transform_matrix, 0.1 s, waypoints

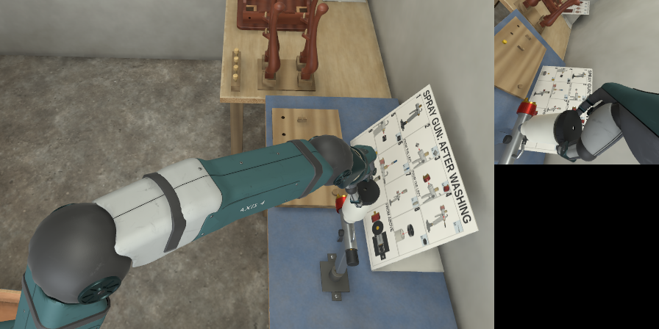R 475 -472 1141, -13 -39 -91, 94 -33 0, 33, tips 14 14 124, 15 80 126, 6 45 63. Base. Camera 38 -293 1831, 55 7 -83, 16 -99 2
matrix: 0.304 0.943 -0.135 0.475 0.859 -0.332 -0.389 -0.472 -0.412 0.002 -0.911 1.141; gripper: 0.033; thumb: 0.014 0.014 0.124; index: 0.015 0.080 0.126; middle: 0.006 0.045 0.063
base: 0.000 0.000 0.000

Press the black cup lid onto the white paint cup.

matrix: 0.300 0.941 -0.156 0.476 0.866 -0.337 -0.368 -0.474 -0.399 -0.025 -0.917 1.140; gripper: 0.019; thumb: 0.015 0.031 0.122; index: 0.016 0.063 0.123
base: 0.000 0.000 0.001
